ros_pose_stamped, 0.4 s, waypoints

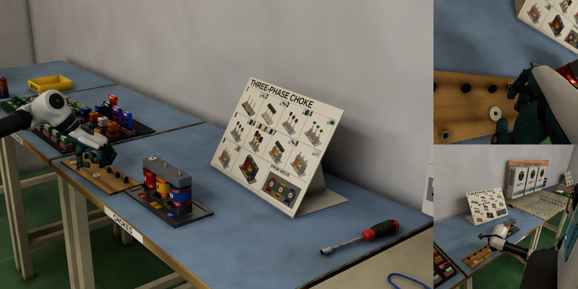R 408 -361 32, 0 0 -100, 64 -77 0, 18, tips 17 23 106, 17 70 108, 6 43 75, -10 40 66, -21 39 59. Base. Camera -654 -1461 663, 78 51 -35, 54 -84 -1
pose: {position: {x: 0.4080, y: -0.3610, z: 0.0320}, orientation: {x: 0.941, y: 0.338, z: 0.001, w: 0.000}}
gripper: {position: 0.0183}
thumb: {thumb_x: 0.0168, thumb_y: 0.0235, thumb_z: 0.1064}
index: {index_x: 0.0169, index_y: 0.0703, index_z: 0.1075}
middle: {middle_x: 0.0062, middle_y: 0.0432, middle_z: 0.0746}
ring: {ring_x: -0.0097, ring_y: 0.0403, ring_z: 0.0662}
little: {little_x: -0.0211, little_y: 0.0395, little_z: 0.0593}
base: {forward: 0.0000, left: 0.0000, turn_left: 0.000}

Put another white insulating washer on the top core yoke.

pose: {position: {x: 0.4075, y: -0.3606, z: 0.0034}, orientation: {x: 0.941, y: 0.338, z: -0.003, w: -0.002}}
gripper: {position: 0.0185}
thumb: {thumb_x: 0.0165, thumb_y: 0.0240, thumb_z: 0.1066}
index: {index_x: 0.0169, index_y: 0.0702, index_z: 0.1076}
middle: {middle_x: 0.0062, middle_y: 0.0432, middle_z: 0.0741}
ring: {ring_x: -0.0097, ring_y: 0.0402, ring_z: 0.0654}
little: {little_x: -0.0209, little_y: 0.0395, little_z: 0.0593}
base: {forward: 0.0000, left: 0.0001, turn_left: 0.000}
